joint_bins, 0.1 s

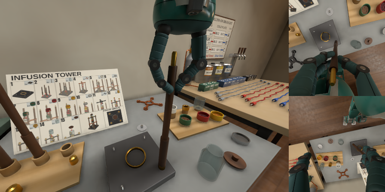R joints 20 124 20 127 -45 92 136, 250 -302 1164, 0 -1 -100, 0 100 -1, 126, tips 0 -75 146, 12 74 147, -12 74 147. L joints 106 14 -70 85 -84 93 -10, 355 -136 1021, 1 0 -100, -24 -97 0, 4, tips 0 8 144, 12 -13 147, -12 -12 145. Torso joints 483. Base. Head -17 23. Camera 197 -27 1075, 88 -27 -39, -29 -96 0

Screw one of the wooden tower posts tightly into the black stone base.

128 128 128 128 128 128 128 255 128 128 128 128 128 128 128 128 128 127 128 129 129 127 129 92 0 128 129 129 128 127 129 128 128 128 128 128 128 128 128 128
